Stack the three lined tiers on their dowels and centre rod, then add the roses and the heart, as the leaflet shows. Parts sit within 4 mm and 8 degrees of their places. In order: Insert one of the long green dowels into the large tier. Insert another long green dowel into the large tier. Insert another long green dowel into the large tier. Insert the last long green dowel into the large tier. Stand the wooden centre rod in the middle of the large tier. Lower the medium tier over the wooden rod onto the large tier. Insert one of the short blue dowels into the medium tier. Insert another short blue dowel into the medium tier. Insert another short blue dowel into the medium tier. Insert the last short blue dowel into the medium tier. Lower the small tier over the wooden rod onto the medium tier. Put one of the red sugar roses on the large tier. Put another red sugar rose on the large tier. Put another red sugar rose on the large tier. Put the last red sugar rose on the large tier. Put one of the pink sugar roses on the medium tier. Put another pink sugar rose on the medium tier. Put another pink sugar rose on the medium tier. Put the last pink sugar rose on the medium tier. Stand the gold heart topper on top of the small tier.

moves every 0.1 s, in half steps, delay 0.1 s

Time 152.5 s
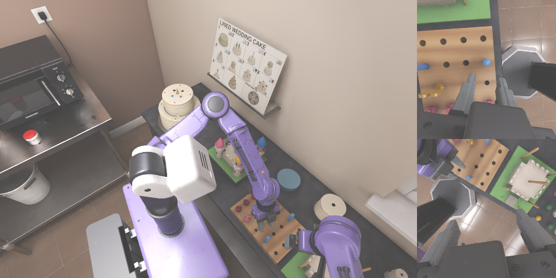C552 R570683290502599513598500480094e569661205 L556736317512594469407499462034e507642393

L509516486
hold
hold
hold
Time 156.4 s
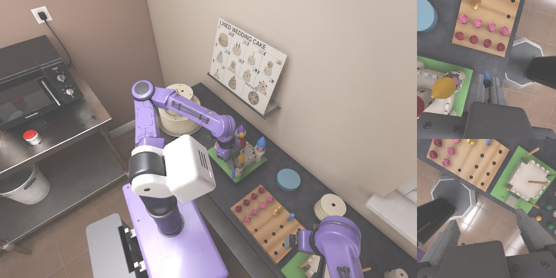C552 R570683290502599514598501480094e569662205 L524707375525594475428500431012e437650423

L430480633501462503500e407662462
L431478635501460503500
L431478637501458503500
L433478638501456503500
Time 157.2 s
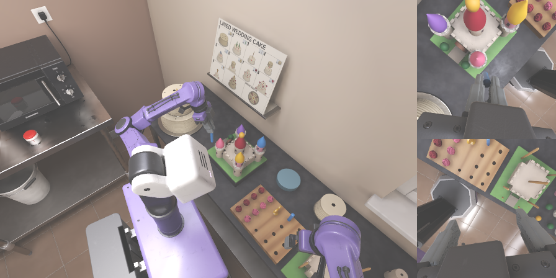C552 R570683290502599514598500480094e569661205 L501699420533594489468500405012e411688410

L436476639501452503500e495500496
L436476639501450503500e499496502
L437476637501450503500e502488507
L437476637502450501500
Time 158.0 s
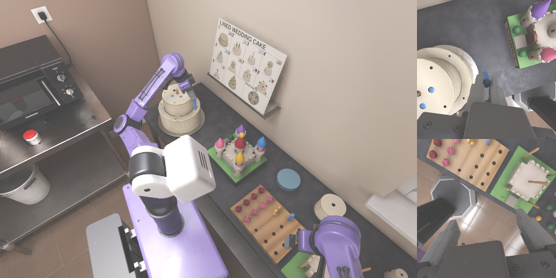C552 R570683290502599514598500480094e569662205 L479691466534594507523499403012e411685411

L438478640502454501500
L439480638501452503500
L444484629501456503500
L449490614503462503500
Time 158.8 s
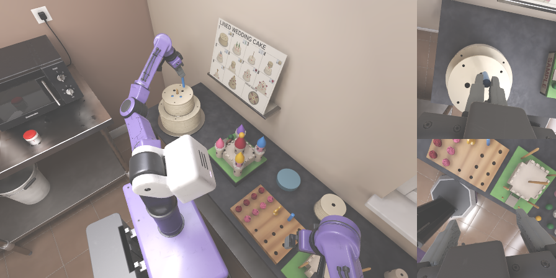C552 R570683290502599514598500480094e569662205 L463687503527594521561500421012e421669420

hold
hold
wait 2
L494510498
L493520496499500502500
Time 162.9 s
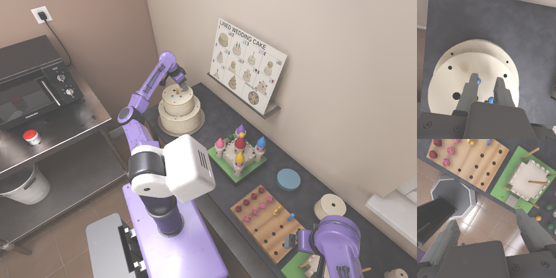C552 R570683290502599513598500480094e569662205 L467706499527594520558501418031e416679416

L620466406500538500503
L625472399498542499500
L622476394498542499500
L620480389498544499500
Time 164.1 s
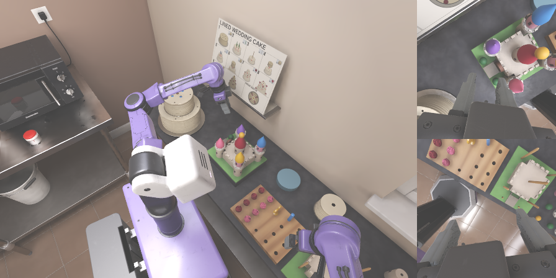C552 R570683290502599513598500480094e569662205 L524695443533594497490500401034e426664422

L587508360498536499500
L585514359498534499500
L585522359498530499500
L583528361499526497500
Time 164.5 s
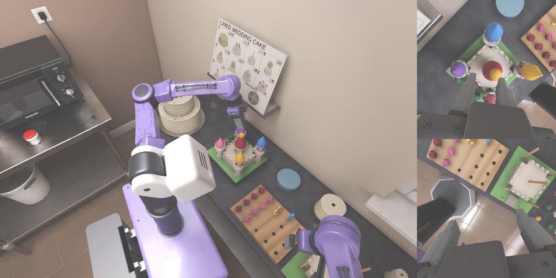C552 R570683290502599513598500480094e569662205 L538696419532594490469500405034e436654423

L583536361499524497500
L580542362499522497500
L579548364499520497500e613462482
L579552364499516497500e619472475
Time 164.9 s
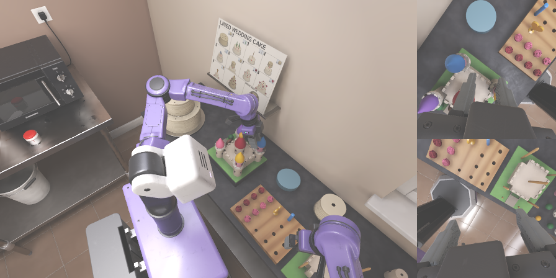C552 R570683290502599513598500480094e569662205 L552702396530594486456500410034e452645423

L581558366499514497500e626484469
L578560368499512497500e629490459
L578566369498512499500e630498449
L577568371499510497500e629506439
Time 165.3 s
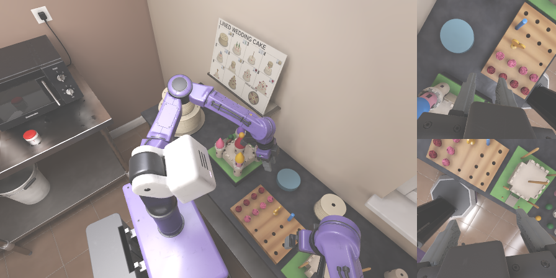C552 R570683290502599513598500480094e569661205 L566712373529594483449500414034e473640418

L576572373499510497500e625518431
L576576373499508497500e621528423
L573580378499506497500e612540418
L569584383499506497500e603548413
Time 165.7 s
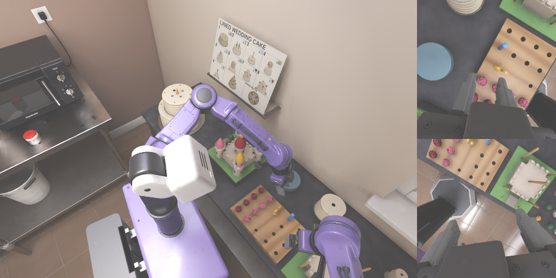C552 R570683290502599513598500480094e569662205 L579725352527594481444500417034e495642407

L556578405e581550425
L540566435
L521546467
L510526489
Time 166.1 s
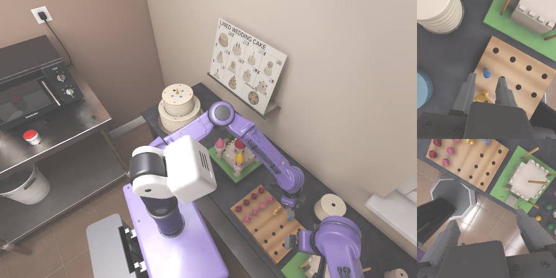C552 R570683289502599514598500480094e569661205 L588737337527594480442499418034e510650394

hold
hold
hold
hold
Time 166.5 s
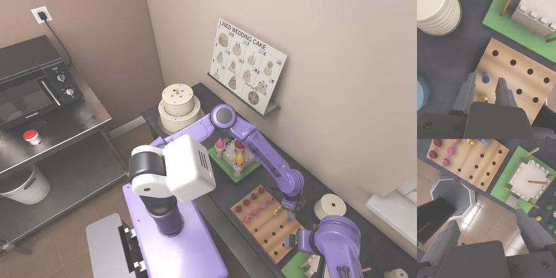C552 R570683290502599514598500480094e569662205 L588740336528594480442500418034e512652392

L500512500
L500524500
L500536500500502500500
L500536500
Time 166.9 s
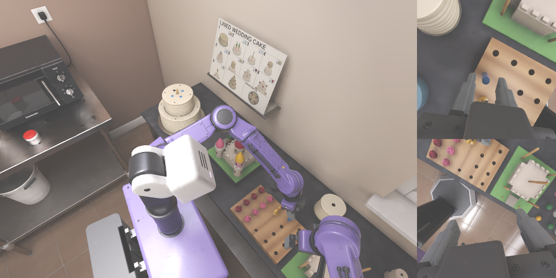C552 R570683290502599514598500480094e569662205 L588742336528594480442500418034e512653392

L500526500
hold
hold
L498498499501500498486
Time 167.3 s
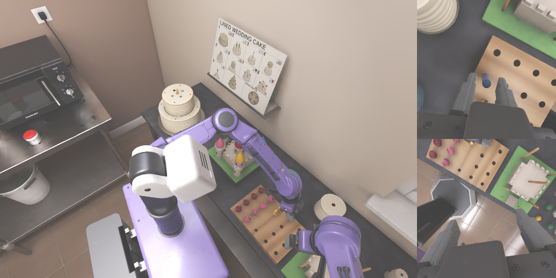C552 R570683290502599514598500480094e569662205 L589746336528594480442500419034e513655391

hold
hold
L500500500
hold
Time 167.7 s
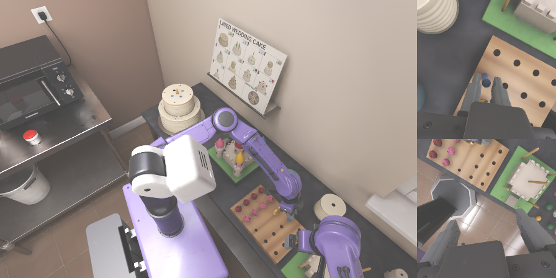C552 R570683290502599514598500480094e569662205 L588746336529594480442500419020e513655391

L500500500499500502480
hold
hold
hold
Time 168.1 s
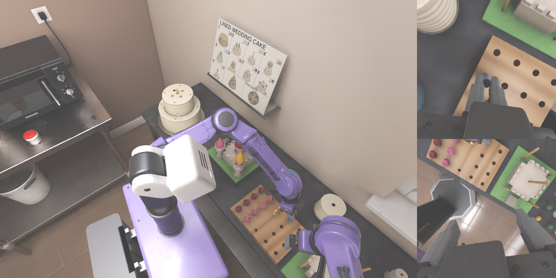C552 R570683290502599514598500480094e569662205 L588746336528594480442500419012e513655391

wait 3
L500482500
L499460502e491482508
L496424511500498500500e479462519
L488398525e465448531
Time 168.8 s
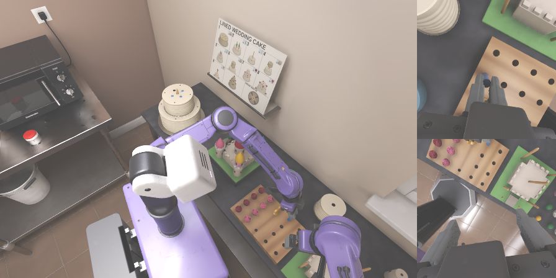C552 R570683290502599514598500480094e569662205 L589742336528594480442500419012e513654391

L477382553500494500500e445438547
L464382579500492500500e429438559
L454390603500490500500e412448571
L448400616500488500500e401456571
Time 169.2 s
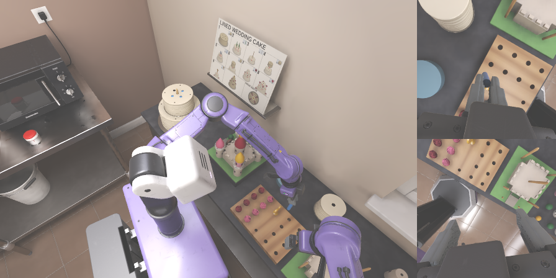C552 R570683289502599514598500480094e569662205 L584723345529594481445500417012e505644398

L443410625501486503500e396466568
L442418628501484503500e392474562
L439424630501482503500e392484556
L437428631499480502500e389492551
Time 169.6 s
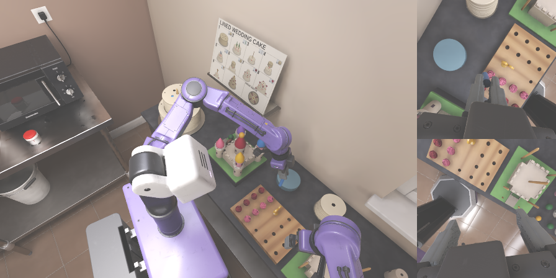C552 R570683290502599514598500480094e569662205 L575707366531594484452501412012e487638410

L434432632499478502500e390500542
L434436634499478502500e392506537
L431440635502476501500e394512529
L429440635502474501500e400516523
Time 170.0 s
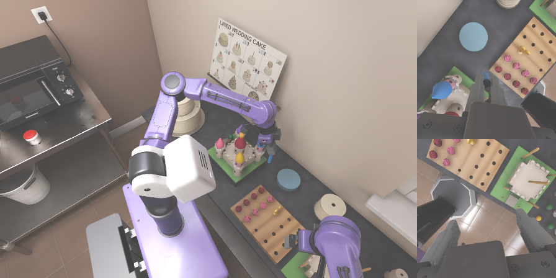C552 R570683290502599514598500480094e569662205 L564696388532594487463500407012e468637418

L426442634501470503500e404520517
L422444631499466502500e410526513
L419448629499460502500e415530509
L415450628499456502500e420534506
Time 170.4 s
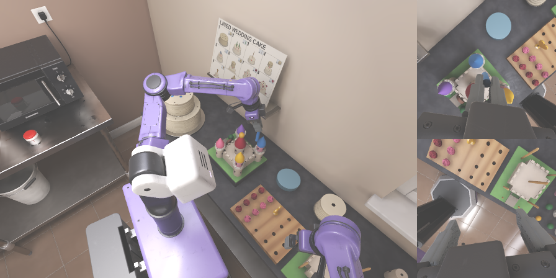C552 R570683290502599514598500480094e569662205 L551686410534594493480500402012e451641421

L411454627501452503500
L406456623501446503500
L401464619501440503500
L398468616502436501500e446554499
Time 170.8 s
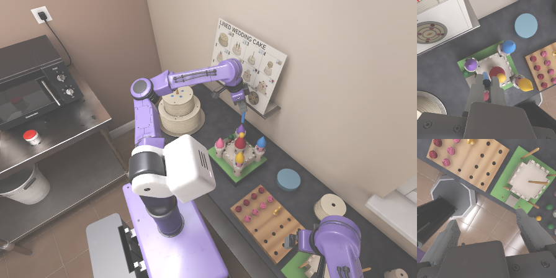C552 R570683290502599514598500480094e569662205 L536678431535594503508500400012e438647422

L395474611502432501500e454562500
L392480608499428502500e464564501
L389484605499424502500e468554496
L385490602499422502500
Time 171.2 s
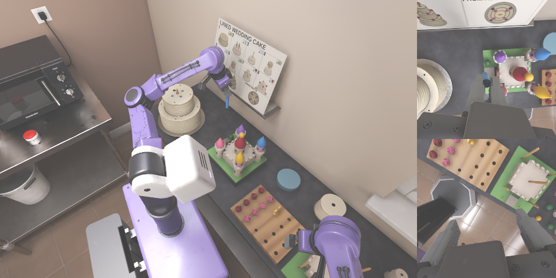C552 R570683290502599514598500480094e569662205 L518673450531594516546499411012e429657422

L384494599501420503500
L385496597501420503500
L383500597501420503500
L383504595499420502500
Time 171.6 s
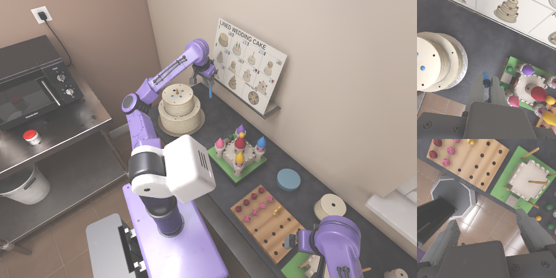C552 R570683290502599514598500480094e569662205 L499672467520594528581500441012e424665421

L383506595500418500500
L382510592502418501500
L382512592501418503500
L383518590501418503500
